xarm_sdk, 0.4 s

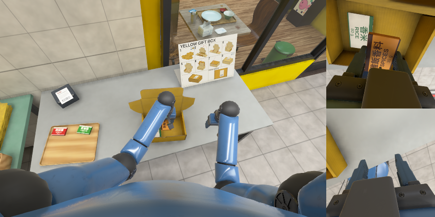R 457 -271 907, 14 0 -99, 0 -100 0, 60. L 480 -11 898, 0 0 -100, 5 -100 0, 57. Base. Camera 98 0 1683, 51 0 -86, 1 -100 0
right.set_servo_cartesian([456.5, -270.7, 906.7, 180.0, -7.9, 0.1])
right.set_gripper_position(540)
left.set_servo_cartesian([479.5, -11.1, 897.9, -179.9, 0.0, 3.1])
left.set_gripper_position(512)
base.move(0.0, 0.0, 0.0)

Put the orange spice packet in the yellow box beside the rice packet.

right.set_servo_cartesian([456.5, -270.7, 906.6, 180.0, -7.9, 0.1])
left.set_servo_cartesian([488.3, -52.3, 902.7, -179.9, 0.0, 4.7])
left.set_gripper_position(490)
base.move(-0.1, 0.1, 0.0)
